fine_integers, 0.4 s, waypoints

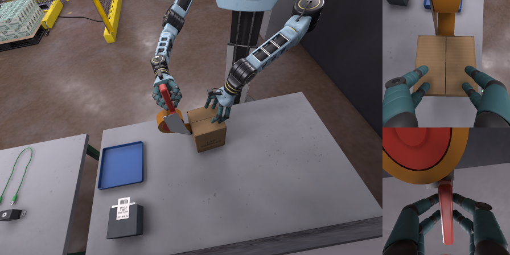R 765 -116 345, 80 59 1, -59 80 10, 15, tips 18 -16 131, 19 15 130, -19 17 131, -19 -14 131. L 666 18 203, 30 -40 -87, -80 -60 0, 66, tips 19 41 131, 19 -41 131, -19 -41 131, -19 40 131. Base. Camera 1089 155 817, -45 -28 -85, -36 92 -11
76522,-11621,34466,-4208,15362,5771,1495,1799,-1579,13069,1857,1536,13029,-1857,1682,13061,-1857,-1435,13063,66594,1830,20343,25321,-12598,6780,6571,1857,4132,13074,1857,-4060,13091,-1857,-4057,13092,-1857,3981,13127,0,0,0

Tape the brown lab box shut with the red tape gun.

76264,-11095,35584,-3501,15618,6632,0,1802,943,11836,1857,-2153,10509,-1857,-2202,10663,-1857,2347,10371,66633,1843,19632,25355,-12635,6843,6603,1857,4154,13066,1857,-4074,13081,-1857,-4549,13194,-1857,4699,13149,-16,7,-4
